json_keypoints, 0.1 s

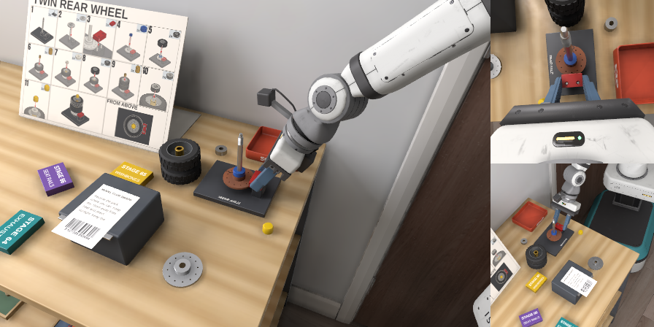R 585 -196 52, 46 -10 -88, -20 -98 0, 39. Camera 553 304 492, 10 -77 -63, -99 -17 4
{"arm": {"points": [529.6, -184.0, 157.5, 591.1, -166.8, 51.7, 579.1, -224.8, 51.8]}}

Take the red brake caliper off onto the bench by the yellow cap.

{"arm": {"points": [529.7, -183.2, 174.3, 590.0, -170.0, 68.4, 580.7, -218.5, 68.6]}}
